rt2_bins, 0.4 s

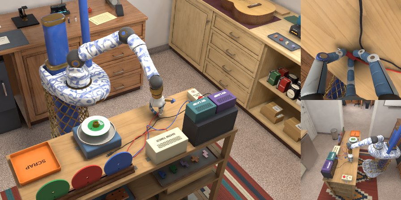R 519 242 19, -2 18 -98, 13 -98 -18, 19, tips 0 -22 147, 13 7 148, -14 8 148. Base. Camera 1575 -841 1385, -55 53 -64, 66 75 5

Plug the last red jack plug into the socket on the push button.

0 128 126 130 181 135 129 251 128 128 128 124 125 127 130 127 128 128 128 128
